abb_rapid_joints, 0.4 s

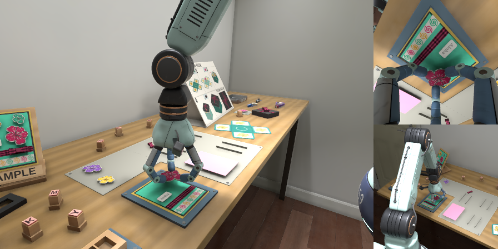R joints -10 39 106 -3 28 9, 464 84 24, 1 0 -100, 100 6 1, 38, tips 0 -26 132, 23 14 132, -24 14 132. Torso joints 286. Base. Camera 247 502 308, 38 -87 -31, -91 -41 2
MoveAbsJ [-9.9,38.9,105.9,-3.1,27.6,9.3], vmax, fine, tool0;
g_MoveTo 38.3;
Set_thumb [0.0,-26.2,132.2];
Set_index [23.4,14.1,132.2];
Set_middle [-24.0,14.2,131.9];
Set_torso [285.5];
Set_base [0.0,0.0,0.0];

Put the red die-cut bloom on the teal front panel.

MoveAbsJ [-10.3,39.0,107.3,-3.1,26.6,9.8], vmax, fine, tool0;
g_MoveTo 36.2;
Set_thumb [0.0,-25.3,131.8];
Set_index [22.8,13.0,131.6];
Set_middle [-22.9,13.5,131.5];
Set_base [-0.1,0.0,0.0];
